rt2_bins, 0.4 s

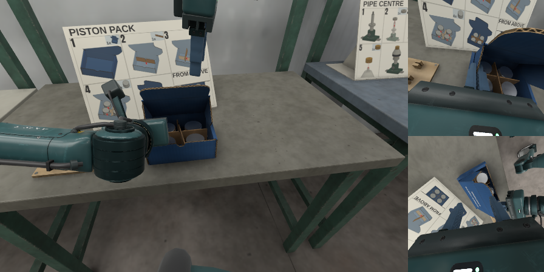R 500 -47 1062, 11 9 -99, -97 23 -9, 58. L 489 80 924, 90 1 -43, 2 -100 1, 3. Base. Head -7 40. Camera 114 -11 1193, 76 -10 -65, -13 -99 0

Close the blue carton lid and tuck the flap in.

0 130 161 124 113 147 165 120 128 128 128 128 128 128 245 128 128 128 128 128
